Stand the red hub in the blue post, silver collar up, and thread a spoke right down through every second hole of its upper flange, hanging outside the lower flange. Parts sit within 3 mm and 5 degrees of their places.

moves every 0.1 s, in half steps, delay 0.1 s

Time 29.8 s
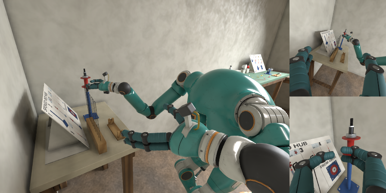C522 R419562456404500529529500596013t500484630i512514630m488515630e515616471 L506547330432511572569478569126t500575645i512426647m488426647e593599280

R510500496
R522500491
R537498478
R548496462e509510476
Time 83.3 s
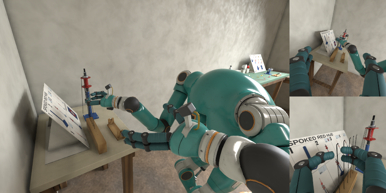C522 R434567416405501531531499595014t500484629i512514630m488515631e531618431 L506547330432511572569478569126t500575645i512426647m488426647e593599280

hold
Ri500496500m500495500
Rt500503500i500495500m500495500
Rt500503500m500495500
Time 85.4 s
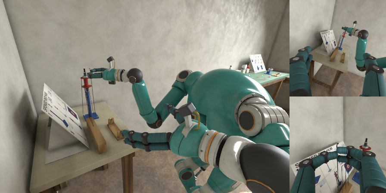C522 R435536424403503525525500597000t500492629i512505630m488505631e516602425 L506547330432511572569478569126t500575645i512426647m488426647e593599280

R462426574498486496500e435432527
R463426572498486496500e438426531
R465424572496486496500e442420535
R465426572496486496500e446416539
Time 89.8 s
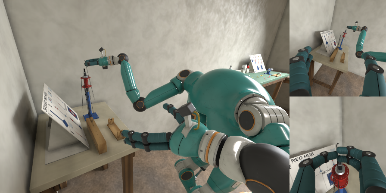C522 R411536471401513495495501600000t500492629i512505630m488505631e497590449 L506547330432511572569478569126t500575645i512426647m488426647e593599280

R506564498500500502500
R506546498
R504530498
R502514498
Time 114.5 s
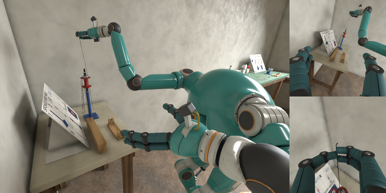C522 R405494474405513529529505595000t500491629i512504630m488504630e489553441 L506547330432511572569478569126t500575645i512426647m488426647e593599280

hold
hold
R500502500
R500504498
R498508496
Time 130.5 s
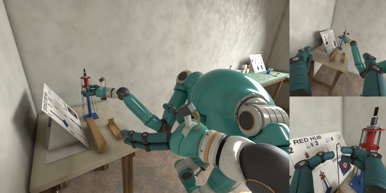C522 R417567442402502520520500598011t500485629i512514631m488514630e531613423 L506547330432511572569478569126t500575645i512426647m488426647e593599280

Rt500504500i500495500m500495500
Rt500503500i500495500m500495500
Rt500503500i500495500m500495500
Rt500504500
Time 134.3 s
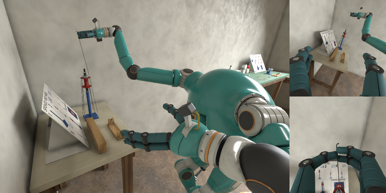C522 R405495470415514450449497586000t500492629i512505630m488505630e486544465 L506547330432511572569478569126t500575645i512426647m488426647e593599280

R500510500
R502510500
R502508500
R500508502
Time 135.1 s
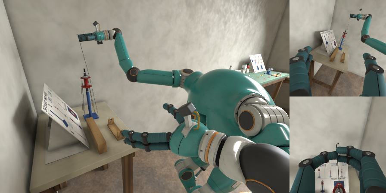C522 R406499471415514450449497586000t500492629i512505630m488505630e486548464 L506547330432511572569478569126t500575645i512426647m488426647e593599280

hold
hold
hold
R500510500500498498500
R502522502498494498500
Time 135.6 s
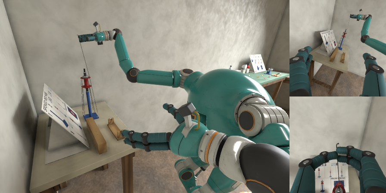C522 R406500471415514450449497586000t500492629i512505630m488505630e486548464 L506547330432511572569478569126t500575645i512426647m488426647e593599280

R502538506498490498500
R502550506498488498500
R504556506498486500500
R506560506498484500500
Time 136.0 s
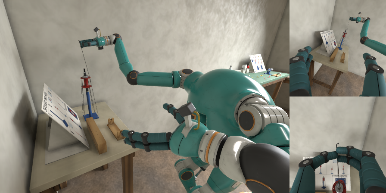C522 R406509472419515443442499582000t500492629i512505630m488505631e486553466 L506547330432511572569478569126t500575645i512426647m488426647e593599280

R506566506498482498500m500498499
R508574508498480498500
R508580508498478500500
R508584508496478500500
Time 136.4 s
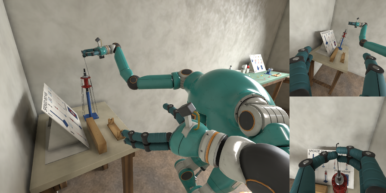C522 R408523473428514432432500573000t500492629i512505630m488505631e487561468 L506547330432511572569478569126t500575645i512426647m488426647e593599280

R508582508496478500500
R508578508498480500500
R506568508498482500500e512540535
R504560506498484500500e516542543
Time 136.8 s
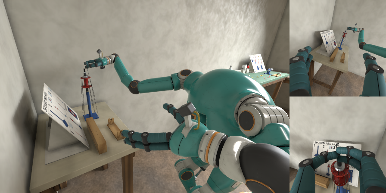C522 R410541475439513422421502562000t500492629i512505631m488505630e488570472 L506547330432511572569478569126t500575645i512426647m488426647e593599280

R504546504498488500500e514532535
R504530502498492500500e511520521
R502516500
R500506500
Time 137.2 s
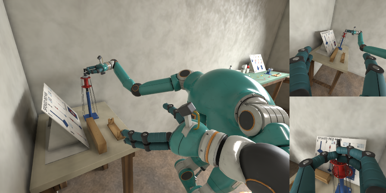C522 R411549476446512417417503555000t500492629i512505631m488505630e491577479 L506547330432511572569478569126t500575645i512426647m488426647e593599280

hold
hold
R498498500m500499499
R498496500t500499500i500499500m500499500e502502510
R500496500t500498500i500502500m500502500e503504514
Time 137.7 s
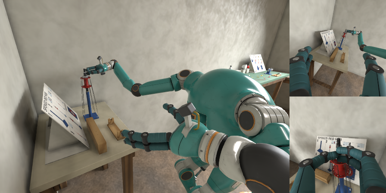C522 R411549476446511417417503555000t500492629i512505631m488505630e491577480 L506547330432511572569478569126t500575645i512426647m488426647e593599280

R500498500t500497500i500503500m500503500e503504512
R500496500t500496500i500505500m500505500
R502496502t500489500i500513500m500513500
R508496510t500482501i500520500m500520500
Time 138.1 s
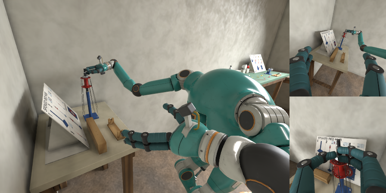C522 R411549476446512417417503555004t500488629i512509631m488508630e492578482 L506547330432511572569478569126t500575645i512426647m488426647e593599280

R515498521t500482501i500520500m500520500e507508520
R529496529502506498500e516526533
R540488536506516494500e524536539
R547478528510524490500e526536537
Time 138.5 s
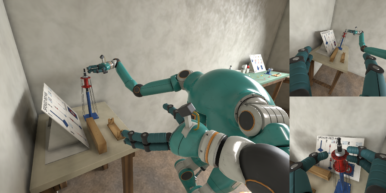C522 R415548481443513419419503558043t500469630i512529631m488529631e494581486 L506547330432511572569478569126t500575645i512426647m488426647e593599280

R547472514513528489500e524530533
R548468506513530489500t500501499e522522535
R546468506513532489500t500501499e522510541
R546468508513532489500e522498549
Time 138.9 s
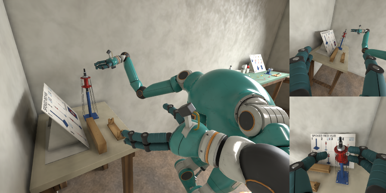C522 R425542484428526435433503575045t500468630i512531631m488530630e499587493 L506547330432511572569478569126t500575645i512426647m488426647e593599280

R544468508513530489500e522486553
R536476506510524490500e522482551
R526482503508518492500e520482545
R514492503e511488527
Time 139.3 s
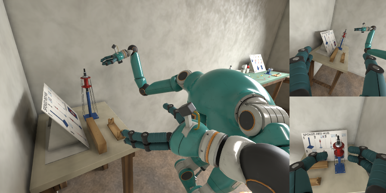C522 R434536486419537454451500587045t500468629i512531631m488530630e504585504 L506547330432511572569478569126t500575645i512426647m488426647e593599280

Re504496510
hold
hold
R500498500
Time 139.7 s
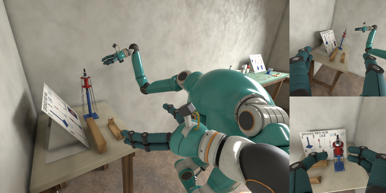C522 R435536486419538456452499588045t500468629i512531631m488530630e505584508 L506547330432511572569478569126t500575645i512426647m488426647e593599280

hold
hold
hold
hold
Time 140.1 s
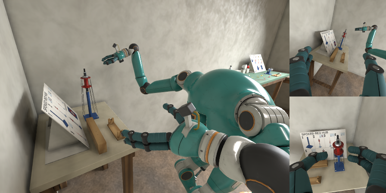C522 R435536486419538456452499588045t500468629i512531631m488530630e505584508 L506547330432511572569478569126t500575645i512426647m488426647e593599280

hold
hold
hold
hold
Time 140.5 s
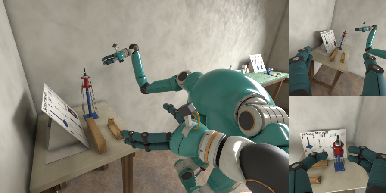C522 R435536486419538456452499588045t500468629i512531631m488530630e505584508 L506547330432511572569478569126t500575645i512426647m488426647e593599280

done
